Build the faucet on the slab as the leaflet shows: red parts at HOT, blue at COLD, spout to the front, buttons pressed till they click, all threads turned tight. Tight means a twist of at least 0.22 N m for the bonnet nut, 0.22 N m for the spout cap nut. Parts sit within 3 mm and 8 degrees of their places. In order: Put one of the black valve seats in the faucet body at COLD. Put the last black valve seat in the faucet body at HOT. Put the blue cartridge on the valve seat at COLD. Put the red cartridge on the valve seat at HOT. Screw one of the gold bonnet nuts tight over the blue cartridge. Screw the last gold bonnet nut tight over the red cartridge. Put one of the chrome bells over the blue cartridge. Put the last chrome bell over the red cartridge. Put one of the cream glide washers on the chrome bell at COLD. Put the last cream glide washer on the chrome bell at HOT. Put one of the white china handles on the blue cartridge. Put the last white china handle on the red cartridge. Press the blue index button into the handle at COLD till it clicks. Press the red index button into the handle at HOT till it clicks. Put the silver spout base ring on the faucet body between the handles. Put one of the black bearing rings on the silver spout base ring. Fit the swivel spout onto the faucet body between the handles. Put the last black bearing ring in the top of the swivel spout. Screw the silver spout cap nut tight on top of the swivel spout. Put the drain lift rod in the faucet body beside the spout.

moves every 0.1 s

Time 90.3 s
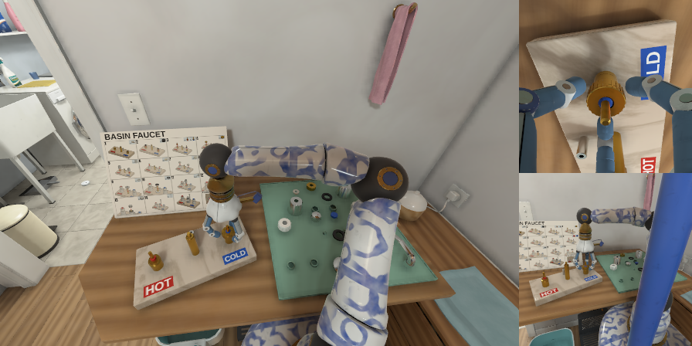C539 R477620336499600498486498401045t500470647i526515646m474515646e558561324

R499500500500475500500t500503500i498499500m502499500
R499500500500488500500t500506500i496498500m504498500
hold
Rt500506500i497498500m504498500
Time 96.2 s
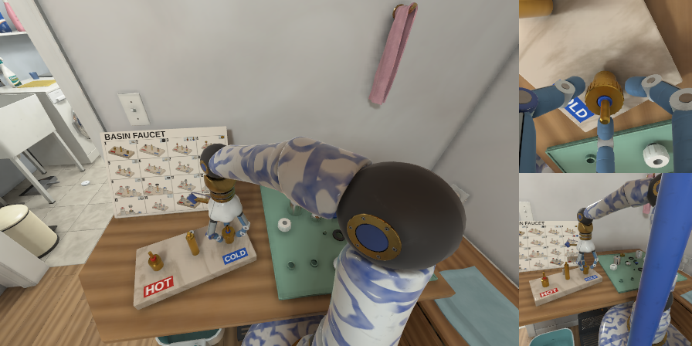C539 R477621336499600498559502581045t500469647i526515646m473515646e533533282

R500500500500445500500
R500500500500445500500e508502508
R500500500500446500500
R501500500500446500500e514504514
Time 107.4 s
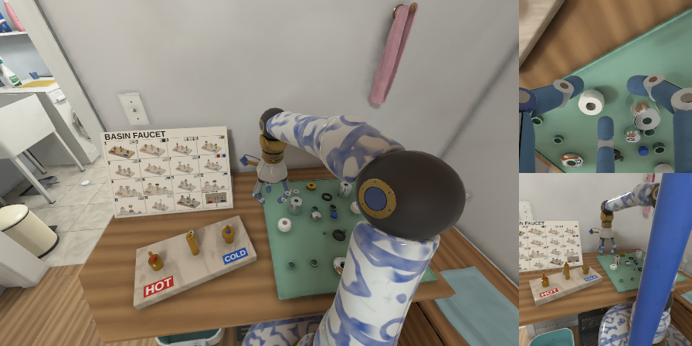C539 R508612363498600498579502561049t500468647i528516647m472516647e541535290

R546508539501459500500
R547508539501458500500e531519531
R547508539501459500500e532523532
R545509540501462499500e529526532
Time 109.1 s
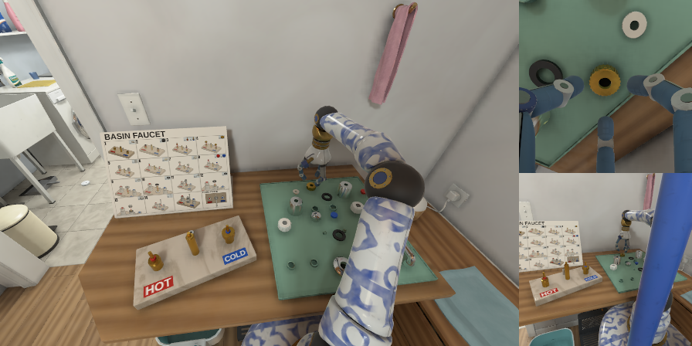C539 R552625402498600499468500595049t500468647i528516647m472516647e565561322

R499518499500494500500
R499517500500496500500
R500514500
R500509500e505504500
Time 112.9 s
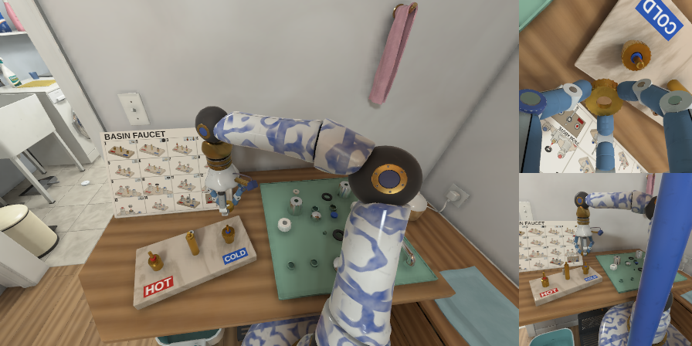C539 R474604345500600500419500441030t500476647i518511646m479512647e548545309

R450487465499466501500i485491492
R449487465499467500500
R450488465500469500500
R450490465500471501500
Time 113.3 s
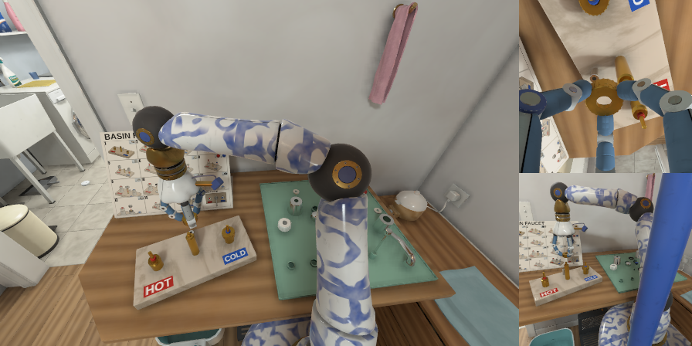C539 R452598330501600500456500410030t500476647i518510646m479512647e533547314

R450494465500473501500
R452499467500475501500e456513507
R460509472500480501500
R471517480499485501500
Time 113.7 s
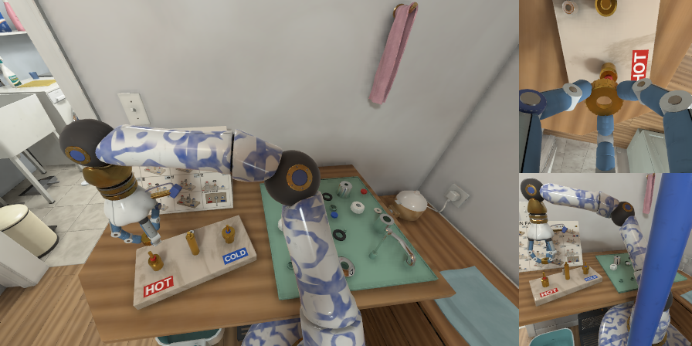C539 R434600316500600499489500401030t500476647i518510646m479512647e515552317

R484518489500491501500
R494516497500496501500
R500509499
Rt500513495i487493494m515489492
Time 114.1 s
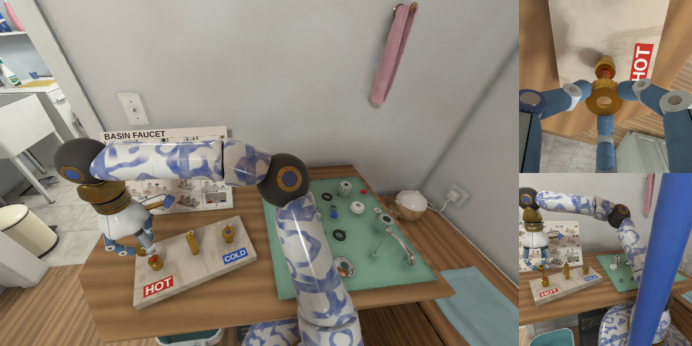C539 R431606314500600499495499400030t500476647i518510646m479512647e511554318

R501500500500500500500t500510496i490495496m513490494
hold
Ri489495495
R501503501
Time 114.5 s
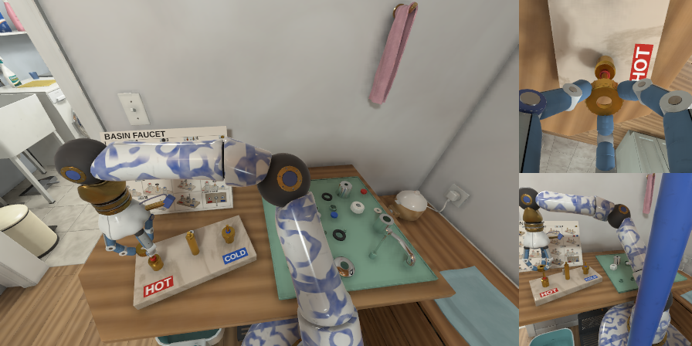C539 R431606315500600499495499400031t500476647i519511646m479512647e511555318

R502508501
R502513501
R501517500
R501521500
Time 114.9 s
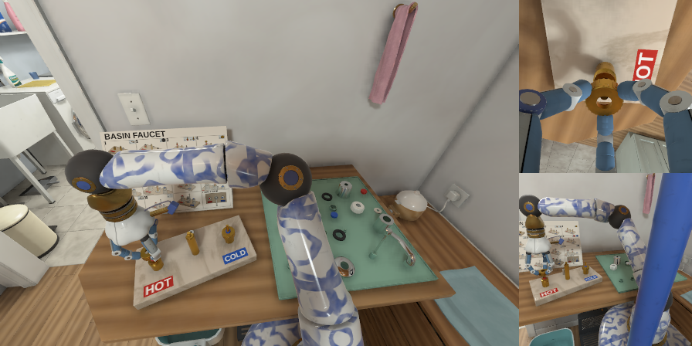C539 R432612315500600499495499400031t500476647i518511646m479512647e512555319

R500522500t499511496i489493495m515490493
R500517500t499513495i487492494m516489492
R500511500t499514494i485491493m518488491
R501505500t499513495i487493494m516489492
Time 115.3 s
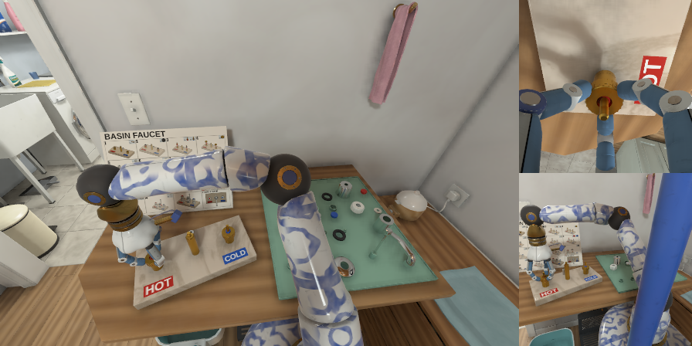C539 R432619315500600499495499400030t500476647i519511646m479512647e513557321

Rt499511495i490494495m513490493
R500501500t499512495i488493494m515489492
Rt499513494i486492493m517488491
R500501501500502500500t499515494i484492492m518487491
R500501501500516500500e501498498
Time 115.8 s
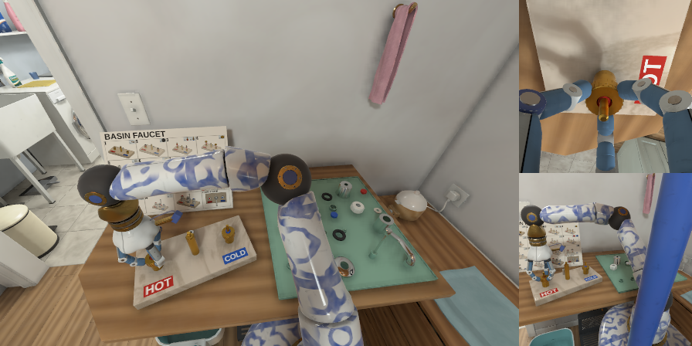C539 R432619315500600499491499400030t500477646i519510646m480512647e513557321

R500501501500532500500t499515494
R500501501500545500500t499514494
R501501501500552500500
R501501501500556500500e500486483
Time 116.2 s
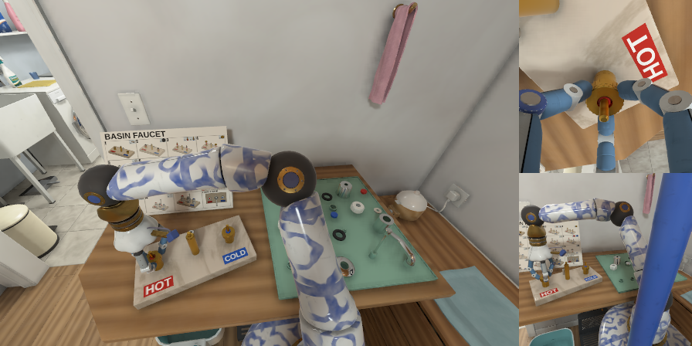C539 R432619315500600499430499428030t500477646i519511646m480513647e513552316

R501501501500556500500
R501500501500557500500
R501500501500557500500
R501500501500556500500e498491485
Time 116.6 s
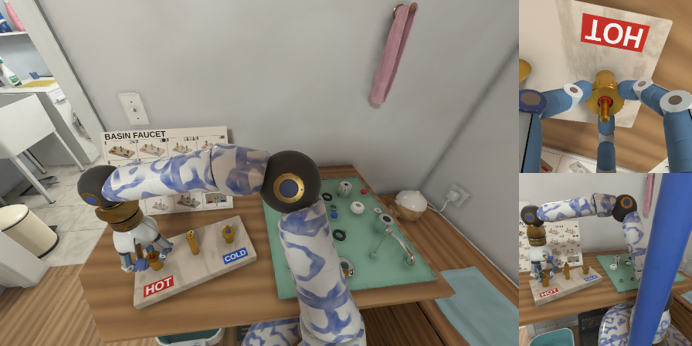C539 R431619315500600499400500503030t500477646i519511646m480513647e512547308

R502500501499556500500
R502500502499556501500
R502500501500556500500t499514494m516485490
R502500501500556500500
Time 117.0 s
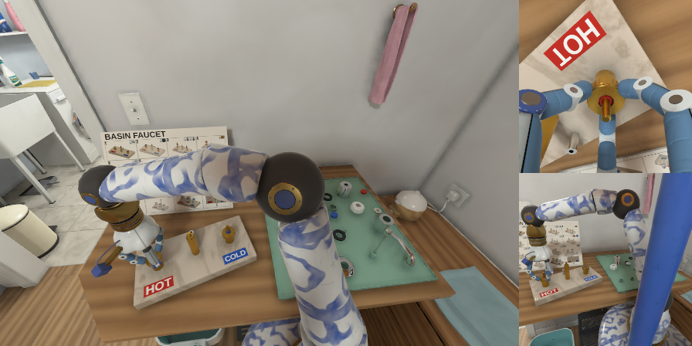C539 R431620315499600499435500576030t500477646i520510646m481513646e511543301

R502500501499556500500
R502500501499556500500i481493491m515484491
R502500501500557500500e498496490
R502500500500557500500
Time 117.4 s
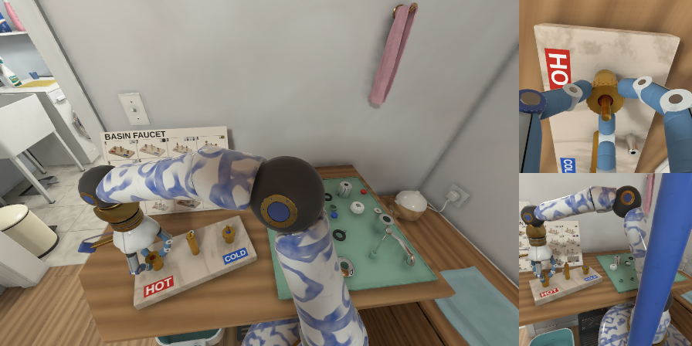C539 R431620315499600499513501599030t500477646i521510646m482512646e510541296

R502500500499556501500
R502500500500556501500i481495491m514484491
R502499500500555500500
R502499500499544500500
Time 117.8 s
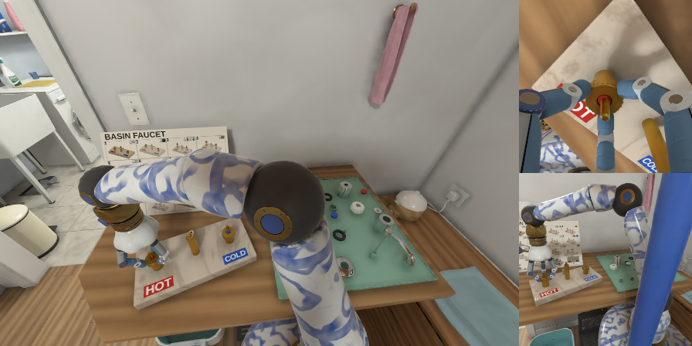C539 R431620315499600499580501560030t500476647i520510646m481511646e508540292

R502499500500532500500
R502499500500518500500
hold
hold
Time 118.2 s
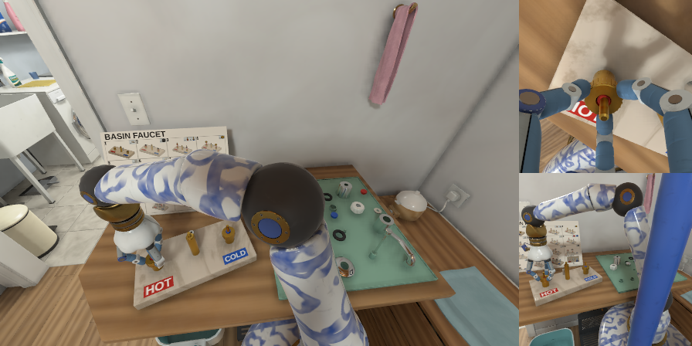C539 R431620315499600499591501541030t500475647i519510646m480510646e508540290

Rt500512495i487496495m511490494
Rt500504498i495499498m504497498
R501500499t500499500i501500500m500501500
Rt500499500i501501500m499501500
Rt500499500i501501500m498501500
Rt500499500i501502500
Rt500496500i505504500m495502500
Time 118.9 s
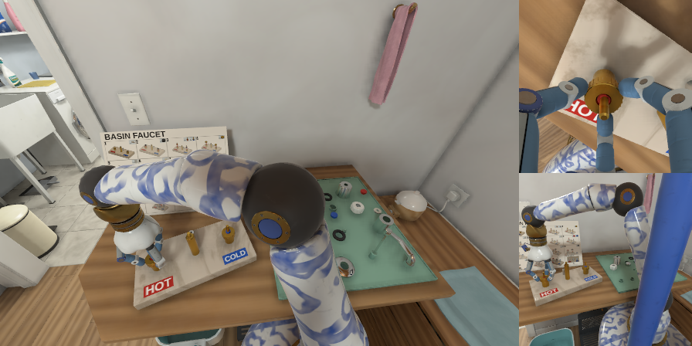C539 R432620315500600499591501541036t500472647i522511646m478512646e508540290

Rt500496499i505505500m496503500
hold
Rt500500499m498502500
R500499500500498500500t500501500
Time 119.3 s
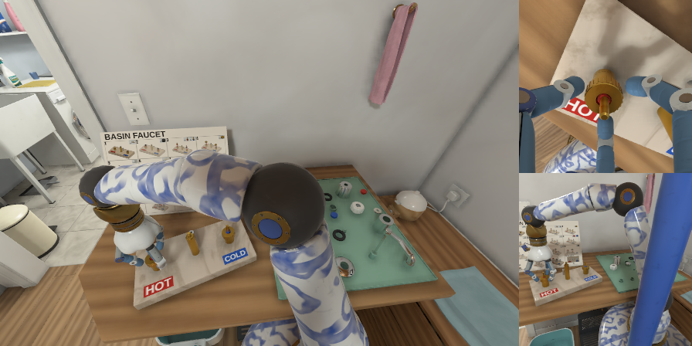C539 R432620315500600499591501541045t500469646i527515646m474515646e508540290

R500499500500484500500
R500500500500467500500
R500501500501454500500e503503510
R500500500501447499500
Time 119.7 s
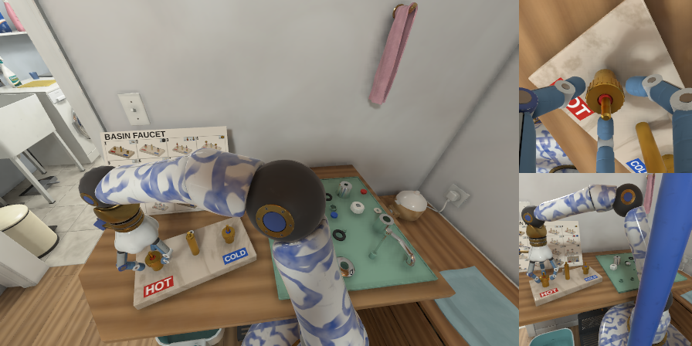C539 R432620315499600500558501582046t500470646i527515646m474515646e509540292

R501500501500444499500
R500500500500444499500
R500501500500443500500
R500500500500443500500
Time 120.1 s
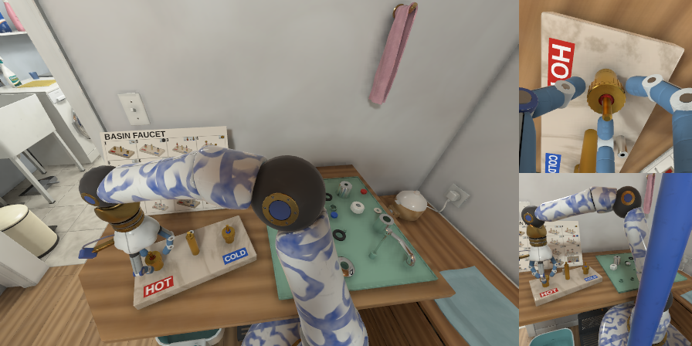C539 R432620315499600499477501597046t500470646i527515646m474515646e510541297

R500500500500444499500e503506516
R499500500500444499500
R500501500500443500500
R500501500500443500500
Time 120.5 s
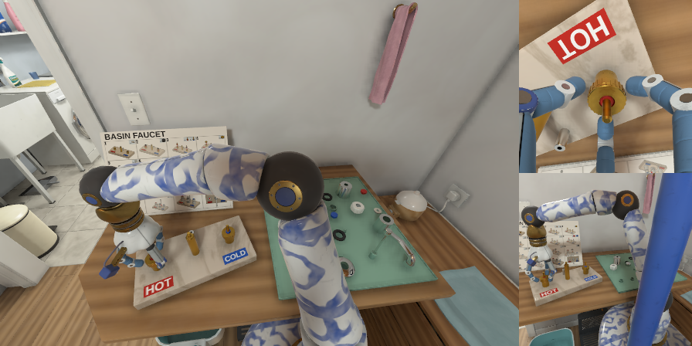C539 R432620315499600499412500547046t500470646i527515646m474515646e511544303

R500500500500443499500e503510518
R500500500500444499500
R500501500500444500500
R500501500500444500500e502513519
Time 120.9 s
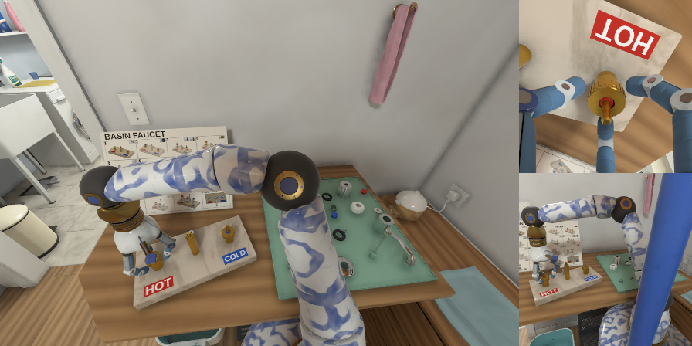C539 R431620315500600499407499464046t500470646i527515646m474515646e512548310

R500500500500443499500
R500500500500444499500
R499500499500444500500e500515519
R499501500500444500500
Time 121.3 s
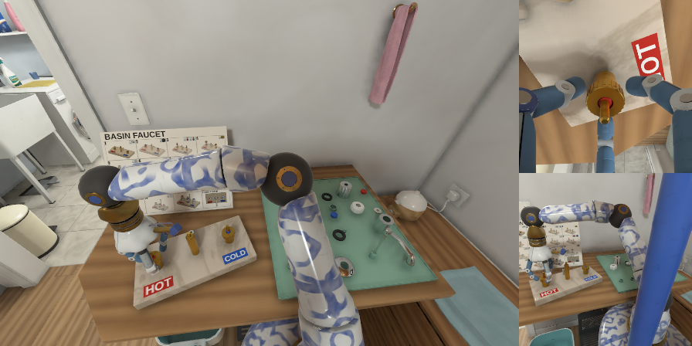C539 R431620315500600498455499411046t500470646i527515646m474515646e513554318

R500501500500443500500e498518518
R500501499500443500500
R500500500500444500500e497518516
R500500500500446500500
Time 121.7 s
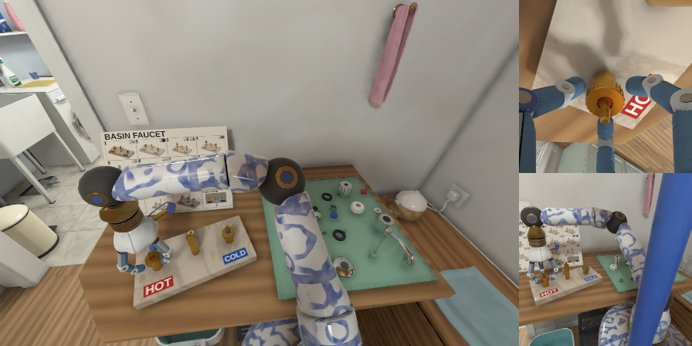C539 R431620315500600498537498407046t500470646i527515646m474515646e512562326

R500501500500458500500
R500501499501474500500t500502500i498499500m502499500
R500500499501487500500t500505500i496498500m504498500
hold
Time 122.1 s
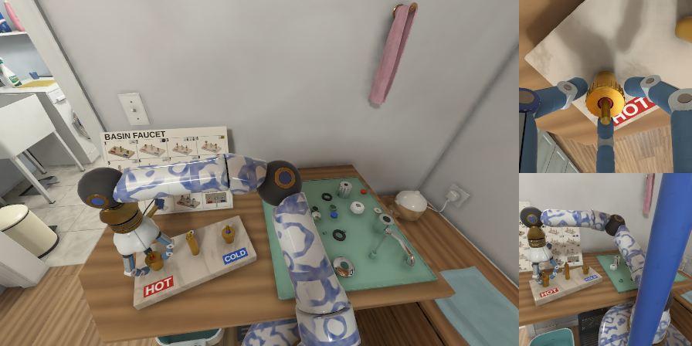C539 R431620315500600499574499433040t500473646i525514646m476514646e511565328

Rt500505500i496498500m504498500
Rt500505500i496498500m504498500
Rt500499500i496498500m504498500
Rt500499500i500499500m501499500
Rt500506497i494496497m506496497
Rt500513496i487493494m513492494
Rt500516494i482490491m518490491
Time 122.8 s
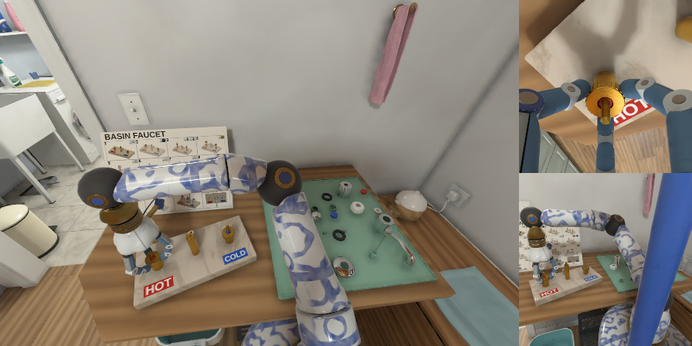C539 R431621315500600499574499432032t500476646i521512646m480512646e511565328

R500499500500503500500e500503502
R501499500500517500500
R501499500499533500500
R501499500500546500500m516489491
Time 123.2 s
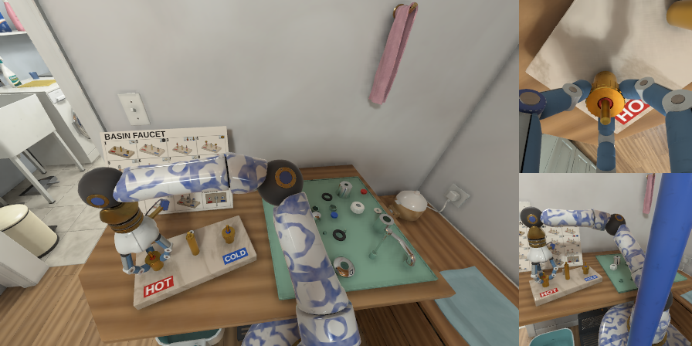C539 R431620315500600499555499416031t500476646i521511646m480512646e511564327

R500499500500555500500
R501499500500558500500e502483485
R501499500500559500500
R501499500500559500500
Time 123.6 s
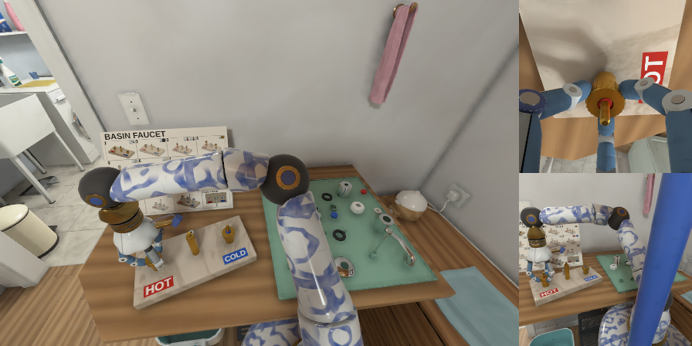C539 R431621315501600499473499404031t500476646i520512646m480512646e512556320

R501499500500558500500
R501499500500557500500e499487483
R501499500500558500500
R501499500500558500500
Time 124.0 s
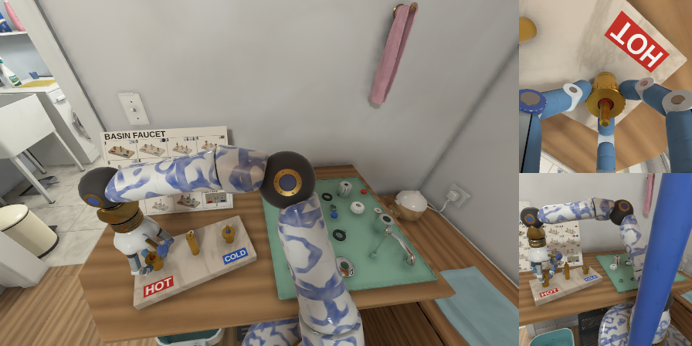C539 R431621315501600499414500448031t500477646i520512646m480513646e512550312

R501498500500558500500
R501498500500558501500e498490484
R501499500500558501500
R501498500500558500500i483492491m516488491
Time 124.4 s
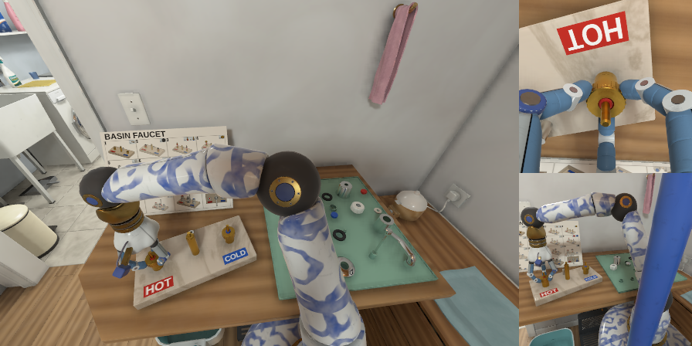C539 R431621315500600498410501543031t500477646i521512646m480513646e511545305

R501498500500557500500
R501498500500557500500
R501498500500558500500
R501498501500559500500
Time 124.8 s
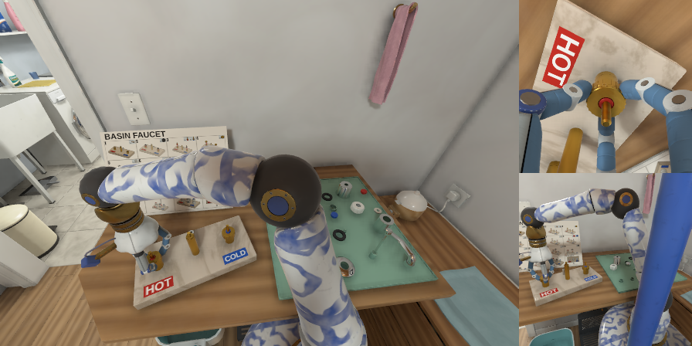C539 R431621315501600498474502597031t500477646i521512646m480513646e509542298

R501498501501558500500e498496490
R501498500501558500500
R501498500500558500500
R501498500500558500500
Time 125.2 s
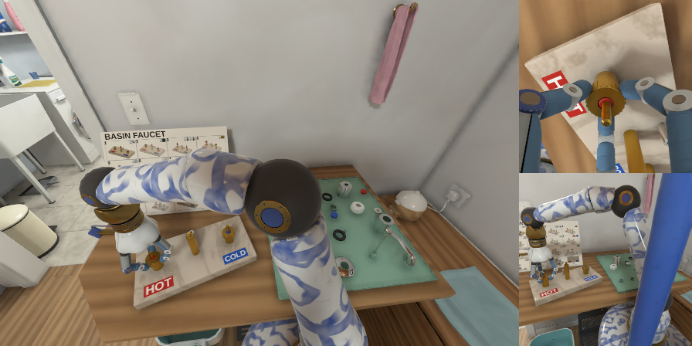C539 R431621315500600498557501582031t500476646i521512646m480512646e508541294

R501498501501556500500
R501498501501546500500
R501498500500533500500
R501498500500518500500
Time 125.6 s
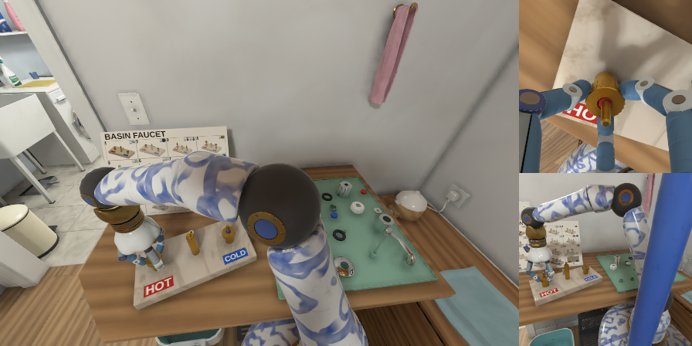C539 R431621315500600498596500528031t500476646i520512646m480512646e507540290

Ri483493493
hold
hold
Rt500508497i492496496m509495496
Rt500501500i500500499m501500500
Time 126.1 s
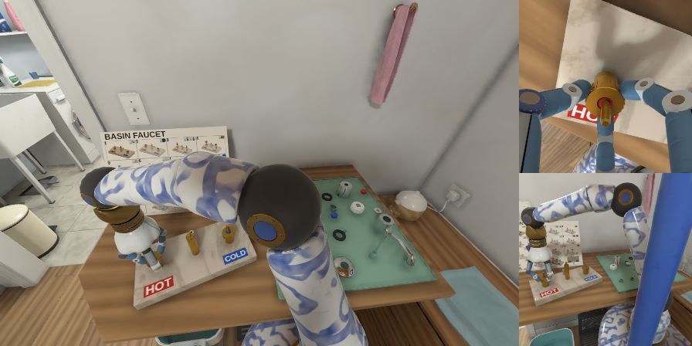C539 R431621315500600498598500521032t500476647i520512646m480512646e507540290

Rt500499500i501500500m499501500
Rt500499500i501501500m499501500
Rt500499500i502501500m499501500
R500499500t500498500m498501500
Rt500497499i503502500m497502500
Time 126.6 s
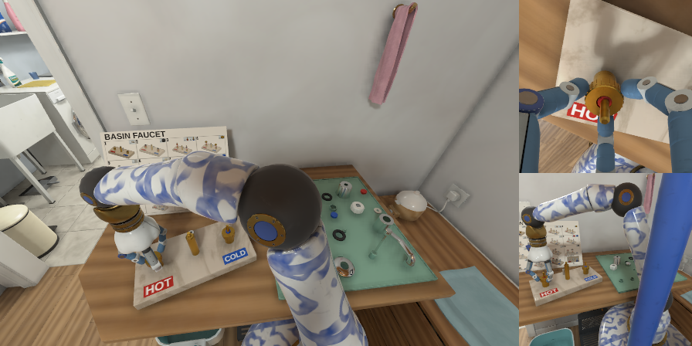C539 R431621315500600499598500522037t500473647i523513646m478513647e507540290

Rt500497499i502501500
Ri502501500m498501500
Ri502501500m498501500
R500500500500491500500
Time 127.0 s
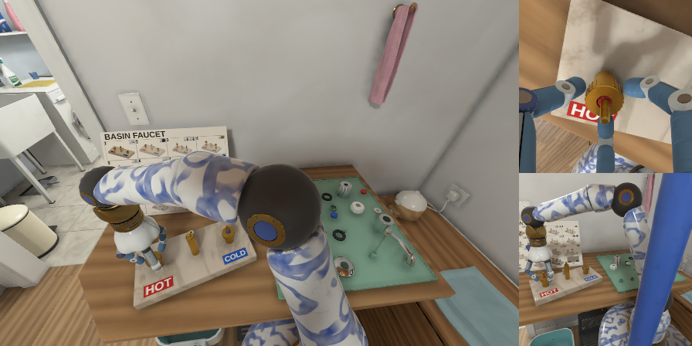C539 R431621315500600499598500522043t500470646i525515646m475515647e507540290

R500500500500475500500
R501500500500461500500e503502508
R501500500500450500500
R500500501500445500500
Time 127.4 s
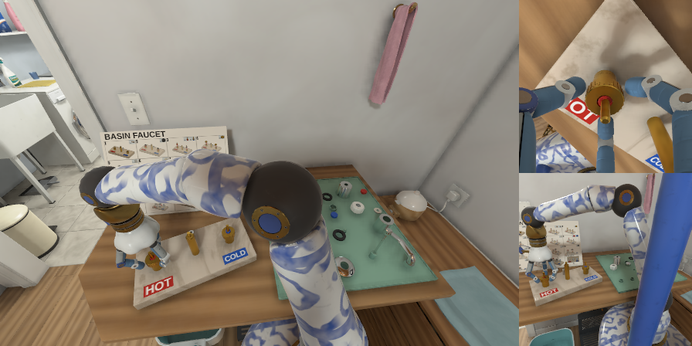C539 R431621315500600498573501569045t500470646i526515646m474515647e508541293

R500500500500444500500
R500500500500444500500
R500500500500443500500e504504513
R500500500500444500500
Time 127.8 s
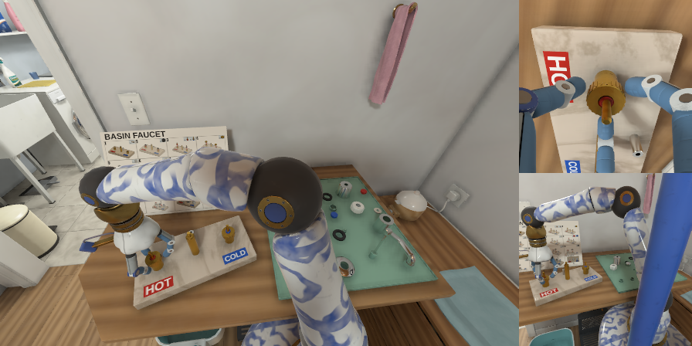C539 R431621315500600499496501600045t500470646i526515646m474515647e509542297

R500500500500444500500
R500500500500444500500
R500500500500444500500e503507516
R500500500500444500500
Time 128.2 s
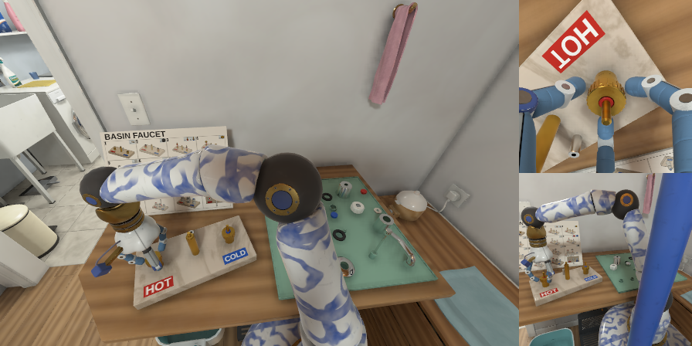C539 R431621315500600499423501564045t500470646i526515646m474515647e511544302

R500500500500444500500
R500500500500444499500
R500500500500443499500e502512520
R500501500500443500500
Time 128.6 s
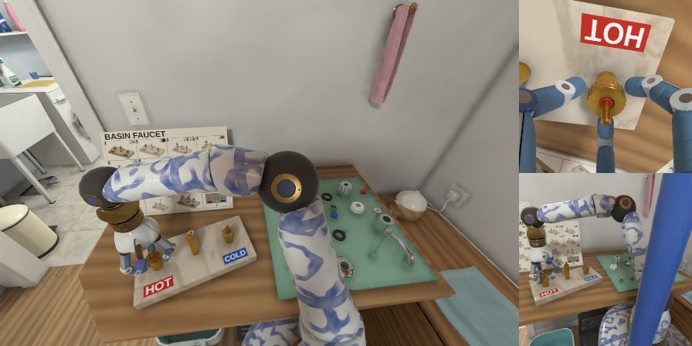C539 R431621315501600499401500485045t500470646i526515646m474515647e512548310

R500500500500444500500
R500500499500444500500
R500500499500444500500e500516520
R500501500500443499500
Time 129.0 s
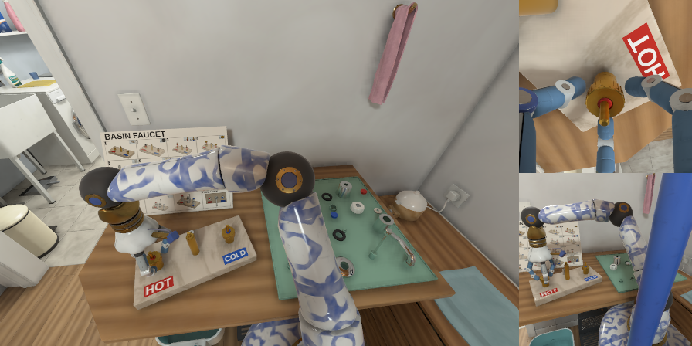C539 R431621315500600499438499422045t500470646i526515646m474515647e513554318

R499501500500444500500
R500500499500444500500
R501500500500444500500e498518517
R500500500500452500500
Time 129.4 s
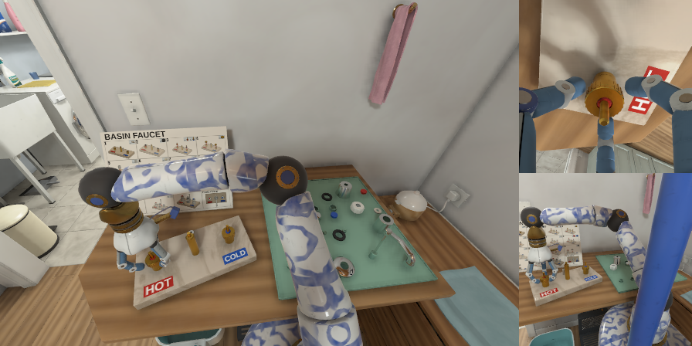C539 R431621315500600499527499404045t500470646i526515646m474515647e512561325

R500500500500466500500
R500500499500481500500t500504500i497498500m504497500
hold
Rt500504500i497498500m504497500
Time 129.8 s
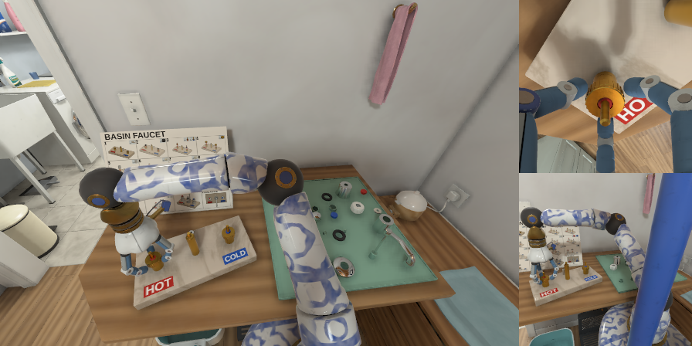C539 R431621315500600498558498418039t500473646i524514646m476513647e511564327

Rt500504500i497498500m504498500
R500499500500500500500t500504500i497498500m504498500
Rt500499500i497498500m505498500
Rt500501500i499500500m502499499
Rt500507497i493496497m508495496
Rt500513495i487493494m514492493
Rt500511496i488493495m513492494
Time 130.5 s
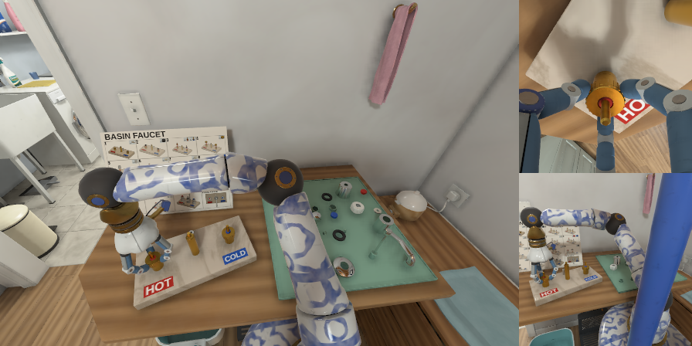C539 R431621315500600498558498418032t500476646i521512646m480512647e511564327

R501500500500509500500
R501500500500524500500i489493495m513492494e501494495
R501499500500539500500i488494495
R500499500500549500500t500511495i487493494m514491493
